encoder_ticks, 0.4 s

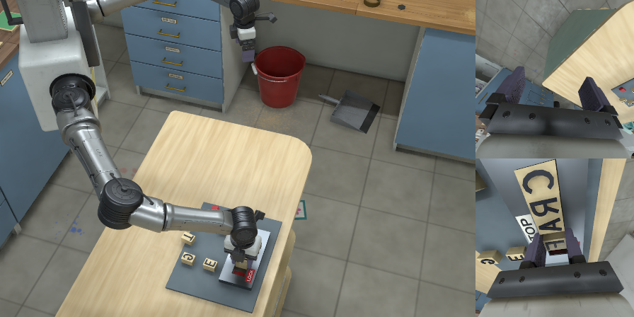R joints 92 79 -113 76 -84 69 116, 446 -648 901, 0 0 -100, 86 -51 0, 35. L joints 98 12 -86 70 95 -98 59, 600 19 1122, 0 0 -100, 0 -100 0, 94. Torso joints 417. Camera 260 -1530 2368, 13 65 -75, 98 -21 -1
3090,2942,764,2909,1090,2838,3373,35,3160,2182,1072,2850,3132,934,2724,94,417

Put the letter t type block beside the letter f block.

3091,2943,765,2910,1090,2840,3373,48,3160,2182,1072,2850,3132,934,2724,94,417
